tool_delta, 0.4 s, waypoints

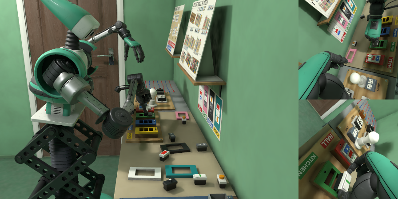R -22 470 1381, 33 95 2, -4 -1 100, 26, tips 14 18 125, 15 72 125, 7 45 62, -10 42 56, -22 42 51. L -102 244 1636, 2 100 1, -73 1 68, 96, tips 15 12 123, 21 -106 124, 4 -106 125, -13 -107 122, -28 -104 102. Base. Camera 546, 0 29 96, 100 0 0

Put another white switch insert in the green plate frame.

R504499508500501500485t501512498i501488498m500500500r500500501l501500500 L500500500 B500500500
